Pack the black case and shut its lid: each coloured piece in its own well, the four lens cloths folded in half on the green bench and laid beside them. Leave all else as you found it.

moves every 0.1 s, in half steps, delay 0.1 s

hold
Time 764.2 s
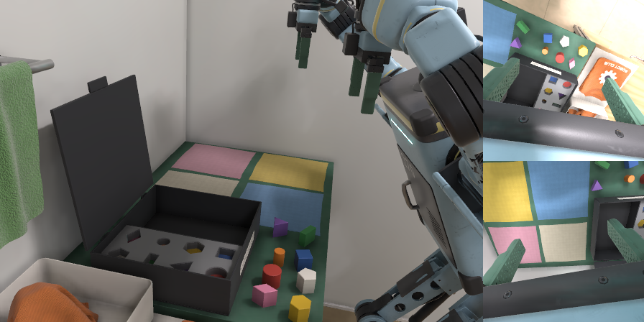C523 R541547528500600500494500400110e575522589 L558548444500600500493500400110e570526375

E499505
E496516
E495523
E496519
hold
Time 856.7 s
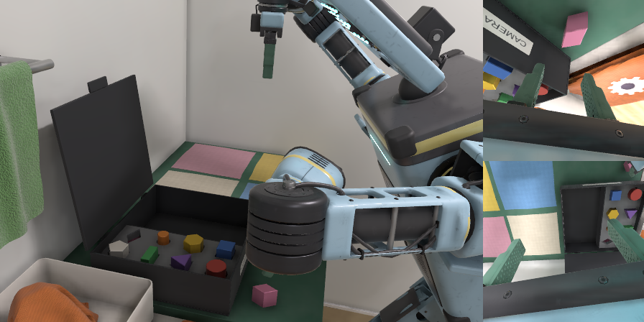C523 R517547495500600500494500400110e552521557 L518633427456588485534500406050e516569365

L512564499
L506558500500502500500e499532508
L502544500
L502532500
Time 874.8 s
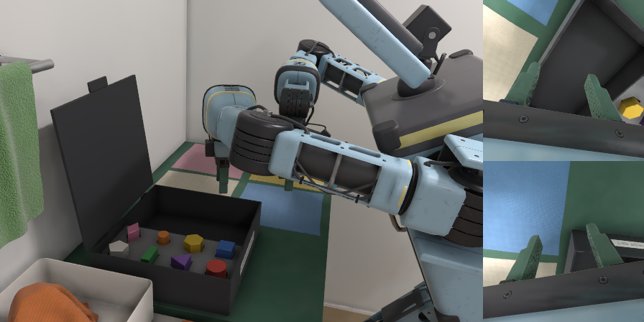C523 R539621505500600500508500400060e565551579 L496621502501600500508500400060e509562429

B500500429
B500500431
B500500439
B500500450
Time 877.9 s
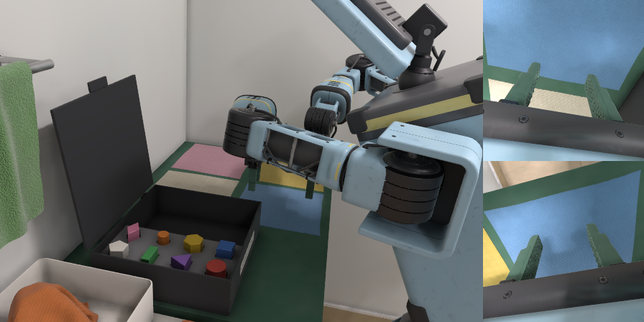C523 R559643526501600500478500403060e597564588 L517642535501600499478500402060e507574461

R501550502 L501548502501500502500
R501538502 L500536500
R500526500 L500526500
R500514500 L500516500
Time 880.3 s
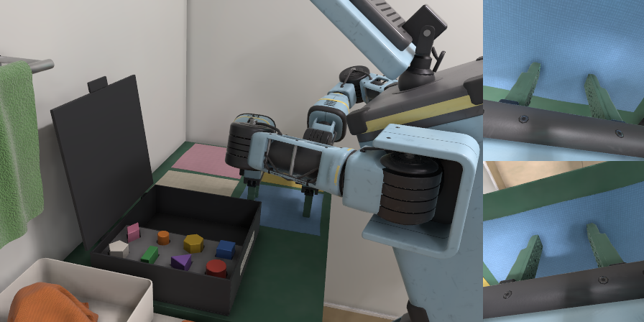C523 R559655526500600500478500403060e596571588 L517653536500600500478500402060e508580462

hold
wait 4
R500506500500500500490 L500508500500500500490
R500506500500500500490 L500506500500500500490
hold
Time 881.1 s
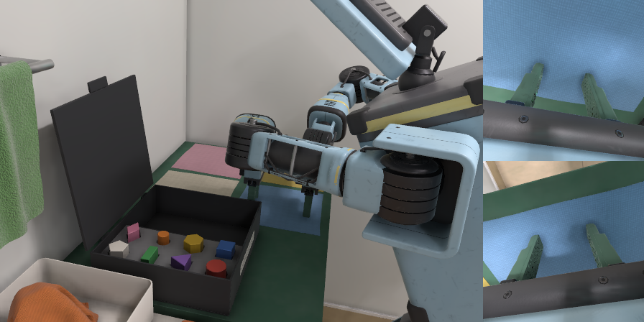C523 R559655526500600500478500402051e595572588 L517653536500600501478501402051e508580462

hold
R499504503500500500492 L500506500498500501492
hold
R501506502
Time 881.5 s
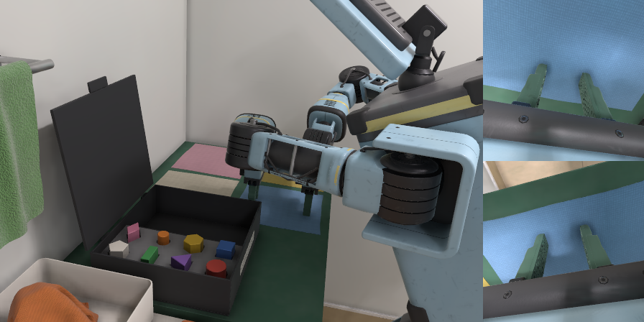C523 R559655526500600500478500402044e596572588 L517653536499600500478500402043e509580462

hold
R501506502500500500490 L499506498499500498492
R501506502500500500490
L499508498
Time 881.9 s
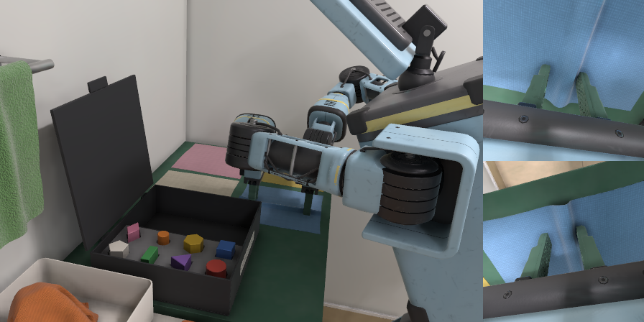C523 R559655527500600500478500403035e596572588 L517653536500600501478501402036e508580462

hold
R500506500500500500492 L499506498498500501490
L499506498498500501490
L499508498
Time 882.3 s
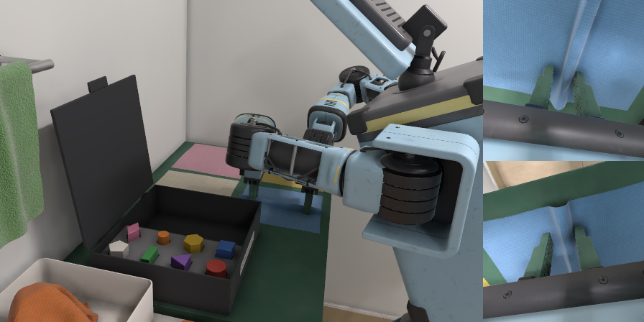C523 R559654526500600500478500403028e596572588 L517653536500600500478500402027e509580462

hold
R501506502500500500490 L499506498500500500492
R501506502500500500490
L499508498
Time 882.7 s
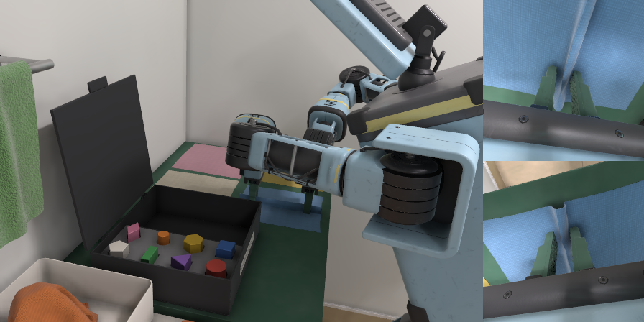C523 R559654526500600500478500403019e596572588 L517653536500600501478501402019e508580462

hold
R500504500499500498492 L499506498498500501491
R500506500
R500506500500500500500
L499508498
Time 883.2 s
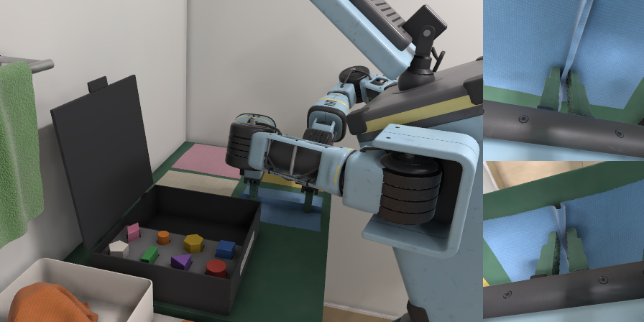C523 R559655526500600500478500403012e596572588 L517653536500600500478500402011e509580462

R501506502500500500494 L499508498499500498495
R501506502500500500494 L499508498499500498495
hold
L499506498
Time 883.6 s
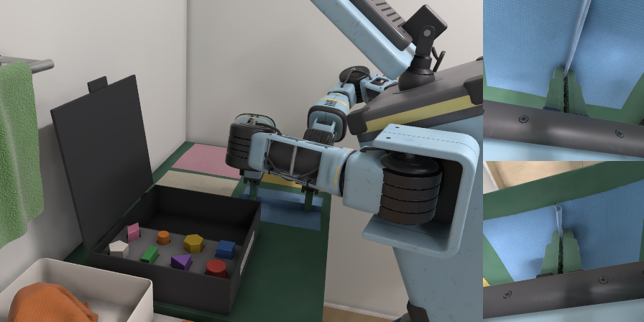C523 R559654526500600500478500403002e596572588 L517653536500600500478501403003e508580462

hold
L499506498498500501495
L499508498
hold
L499506498
hold
hold
L499508498
hold
hold
L499506498
hold
hold
L499508498
hold
L499506498
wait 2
L499508498
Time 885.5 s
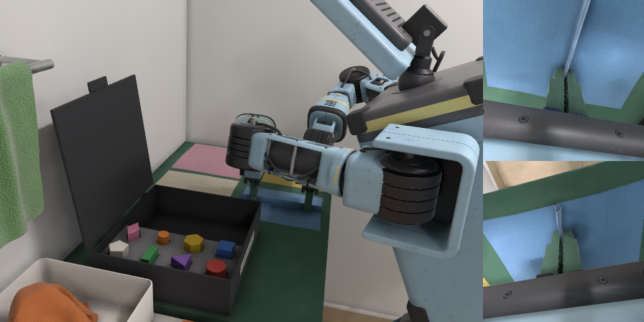C523 R559654526500600500478500403002e596572588 L517653536500600500478500403002e509580462

hold
hold
L499506498
hold
hold
L499508498
hold
hold
L499506498
hold
hold
L499508498
hold
hold
L499506498
hold
hold
L499508498
hold
hold
L499506498
hold
hold
L499508498
hold
hold
L499506498
hold
hold
L499508498
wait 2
R500498500 L499500498
R499490498 L498492496
R498478496 L497480495
R498472492 L498472492
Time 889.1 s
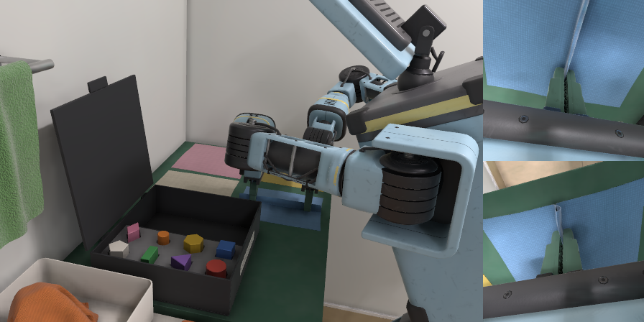C523 R559652526500600500478500403002e596570588 L517651535500600500478500403002e508579461

R496468488 L496470488
R497468484499500498500 L495468485
R495470480 L493470481
R494472478 L494472478
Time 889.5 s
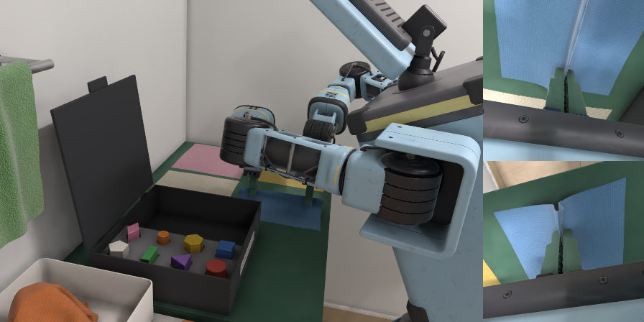C523 R558646523501600500478500403002e594567586 L516645532500600500478500403002e505575458

R496472478 L496472478
R496472478 L496472478
R496474478 L494474478e486476480
R495474476 L494474478
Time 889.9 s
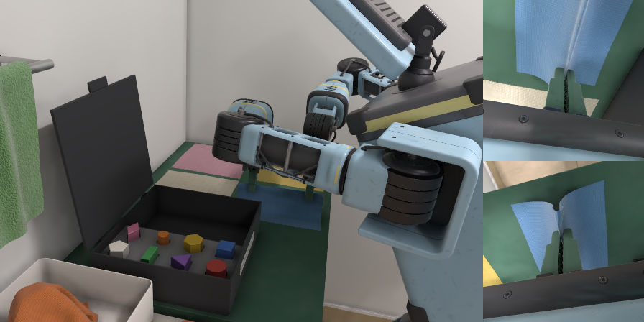C523 R557640518501600500478500403002e590564584 L515639527500600500478500403002e501571453

R496472478 L494472478
R496472478e486476489 L494472478
R496472478 L494472478
R496474478 L494474478
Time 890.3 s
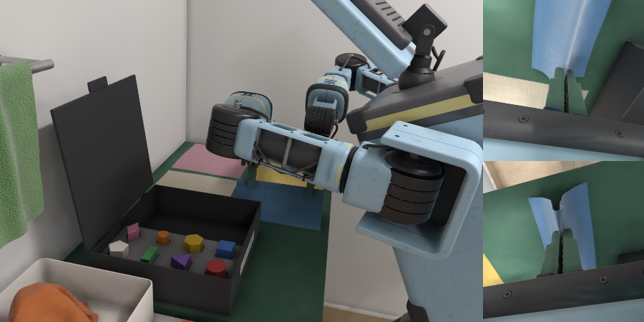C523 R556633514500600500478500403002e587559581 L514632523500600500477500403002e498566448

R497476479 L494476478
R496478482 L494478483
R497484486 L496484487
R497488490 L498488492
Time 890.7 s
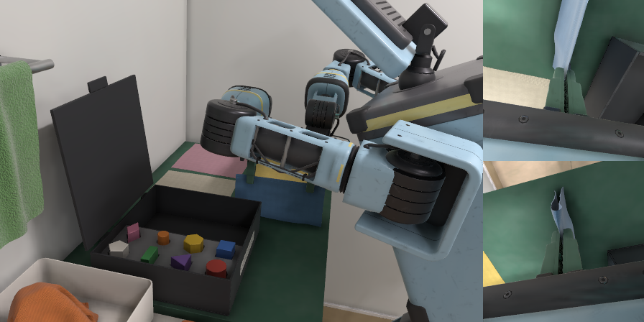C523 R555629510500600500478500403002e584557578 L513628519500600500478500403002e496564445

L498494496
hold
hold
hold
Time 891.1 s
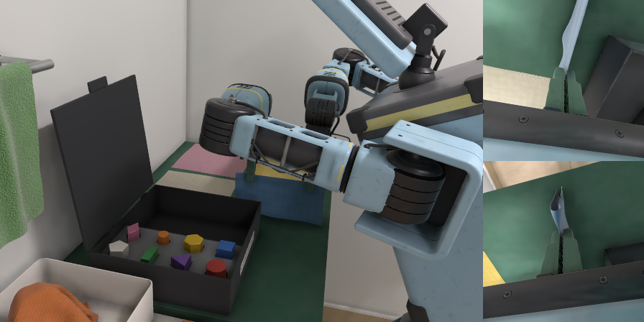C523 R555628509500600500478500403002e584556578 L513627518500600500478500403002e496564444

hold
hold
hold
hold
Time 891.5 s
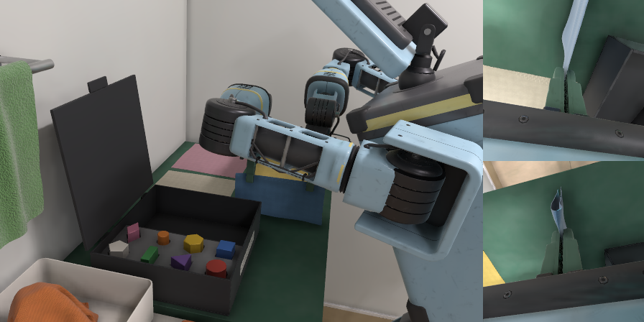C523 R555628509500600500478500403002e584556578 L513627518500600500478500403002e496564444

hold
hold
hold
hold
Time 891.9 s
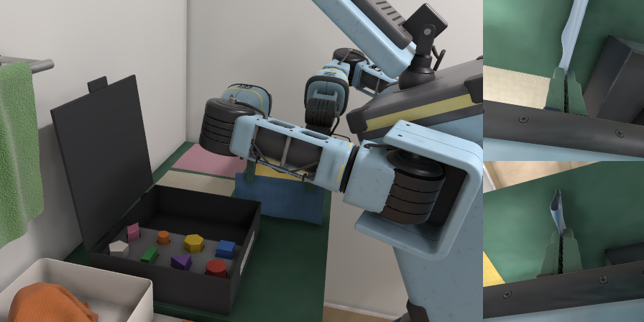C523 R555628509500600500478500403002e584556578 L513627518500600500478500403002e496564444

hold
hold
hold
hold
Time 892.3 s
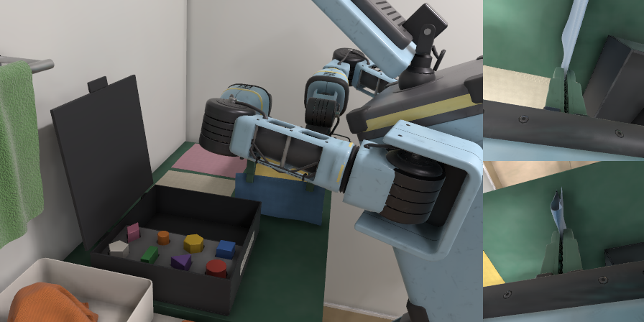C523 R555628509500600500478500403002e584556578 L513627518500600500478500403002e496564444

hold
hold
hold
R502504504 L500504504
R502508508 L502508508
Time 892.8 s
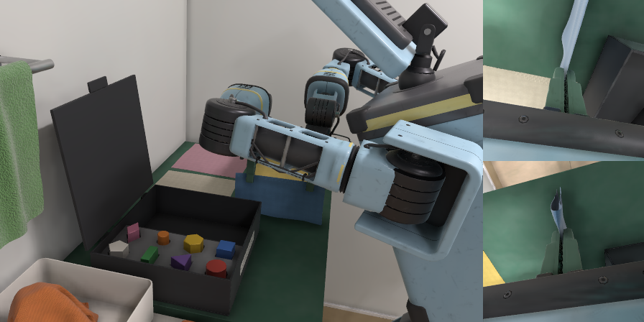C523 R555628509500600500478500403002e584556578 L513627518500600500478500403002e496564444

R504514513 L503512514
R504518518 L505516520
R503520521 L506520522
R506520522 L506520522
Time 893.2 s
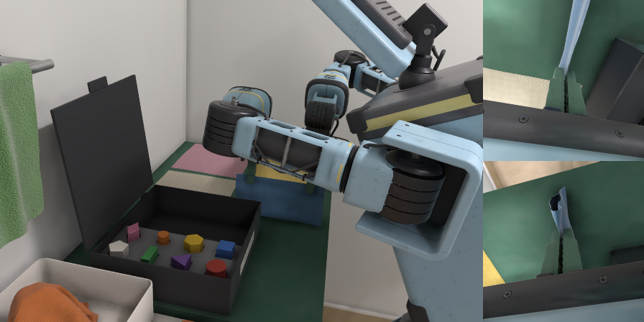C523 R556632513501600500478500403002e586559581 L514631522500600500478499403002e498566448

R506520522498500501500 L506520522
R503520521 L506520522
R504522522 L506520522
R504522522 L503520521
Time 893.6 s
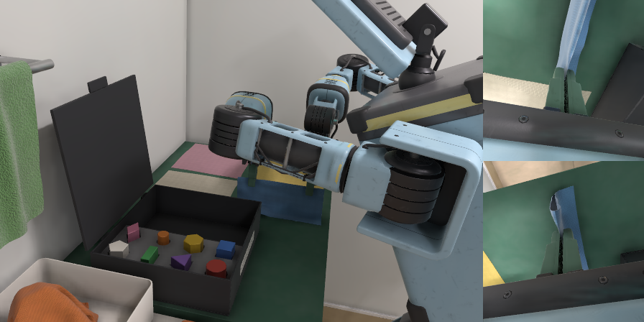C523 R556636517500600499478499403002e590562584 L515635527500600499478499403002e501569452

R506522522 L503522521502500499500
R505520520 L506522522
R506520522 L506520522
R504520522 L506520522
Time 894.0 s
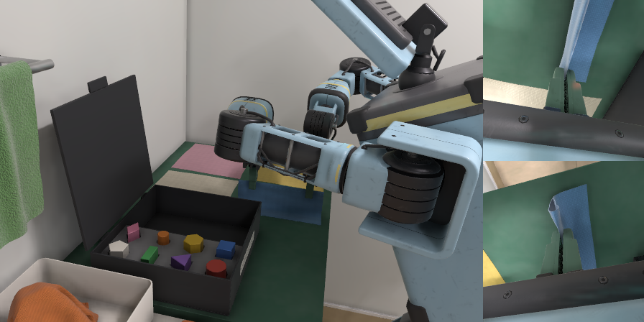C523 R558641522500600499478499403002e594565586 L516639531500600500478500403002e504573457

R504520522503500501500 L505522520
R504520522 L505520520
R506520522 L506520522
R504520522 L506520522
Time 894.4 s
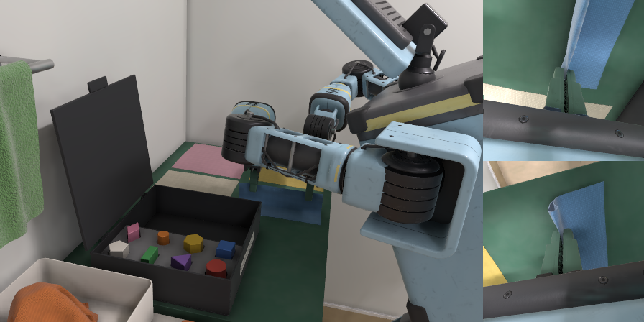C523 R559645527500600500478500402002e598567588 L517644536500600500478500402002e507576461

R504520522 L507520523
R505518524 L505518524
R505518524 L507518523
R507518523 L506516522
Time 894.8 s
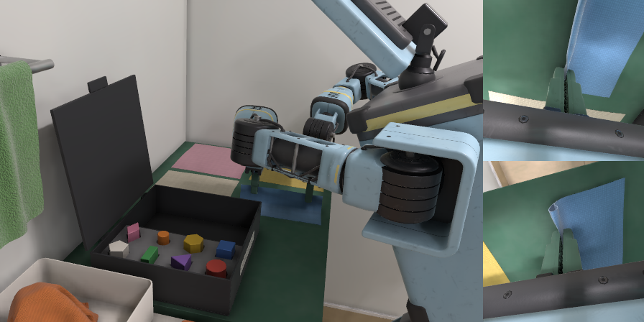C523 R560649532500600500478500402002e602570591 L518648541501600500478500403002e512579466

R506516522 L505514520
R504514518 L504514518
R503510514 L503512514
R503506510 L503508510
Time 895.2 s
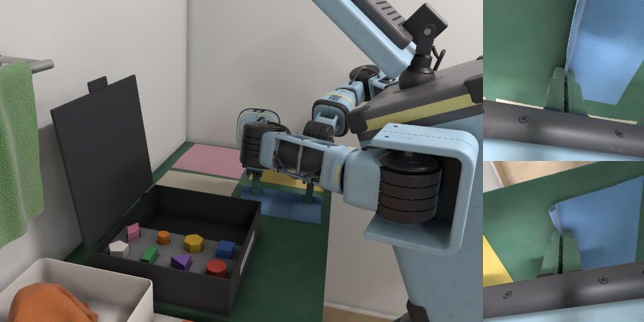C523 R561652536500600500478500403002e606571592 L519651545500600500478500402002e517582469

R501504506 L501502506
hold
R500500500 L500500500
hold
hold
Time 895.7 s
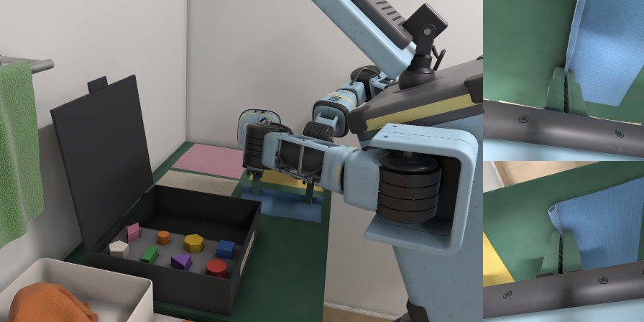C523 R561653536500600500478500402002e606571592 L519651546500600500478500402002e518582470

R500498504500500500516e507506505 L502500504498500501516e500506504
R502498508500500500524 L504500509498500501524
R504496512 L505498511
R501492511500500500513 L501490511501500502513
